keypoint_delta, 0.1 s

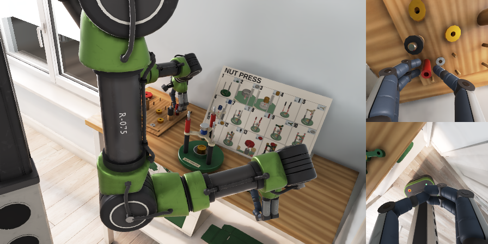R 240 651 585, 0 100 0, 26 0 -97, 0, tips 0 -4 128, 12 4 130, -12 5 130. L 23 723 1226, 0 100 0, -53 0 85, 24, tips 0 21 145, 12 -20 146, -12 -20 147. Base. Camera 770, 4 55 84, 100 -7 0

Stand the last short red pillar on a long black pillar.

R500500500500500500500500500t500500500i500500499m500499500 L500500500505500492495500509t500495500i500504500m500506500 B500500500
